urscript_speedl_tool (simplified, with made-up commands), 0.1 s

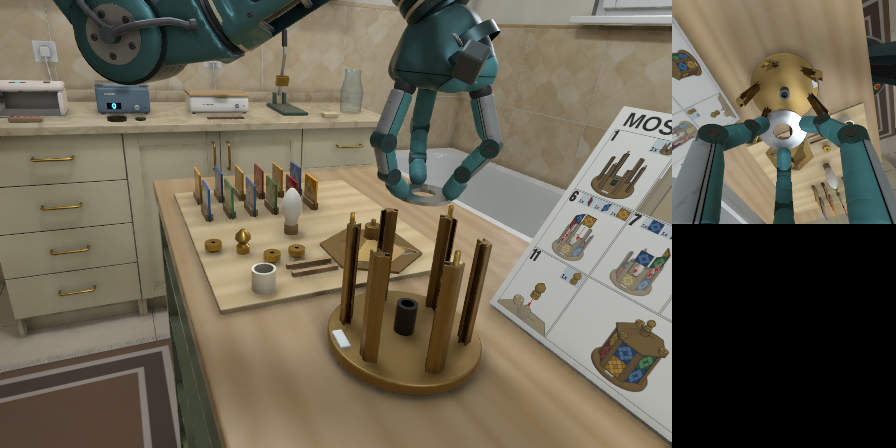R 99 131 438, 0 100 1, -87 0 49, 41, tips 0 -28 152, 26 15 152, -25 15 152. Base. Camera 324, 3 39 92, 100 -7 0

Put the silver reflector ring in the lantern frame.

speedl(in_tool([0.012, -0.008, 0.135, 0.00, 0.00, 0.00]), a=5)
rq_move(209)
set_thumb([0.000, 0.000, 0.000])
set_index([0.000, 0.000, 0.000])
set_middle([0.000, 0.000, 0.000])
set_base([0.000, 0.000, 0.00])
